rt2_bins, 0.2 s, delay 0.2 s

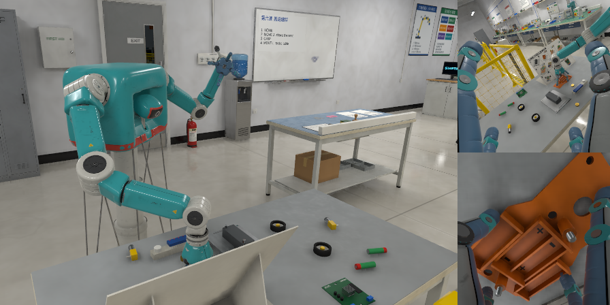R 462 -475 865, 0 0 -100, 79 -61 0, 93, tips 0 -53 123, 82 0 120, 0 53 123, -83 0 118. L 357 288 1395, 23 -97 -9, -90 -25 36, 126, tips 0 73 123, 73 0 123, 0 -73 123, -73 0 123. Base. Camera 703 -1253 1498, -19 93 -30, 98 21 2

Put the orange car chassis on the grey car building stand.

0 128 130 140 126 124 130 97 128 127 129 128 128 128 128 130 130 130 128 129 128 128 128 128 128 128 0 128 128 128 128 128 128 128 128 128 128 128 128 128 128 128
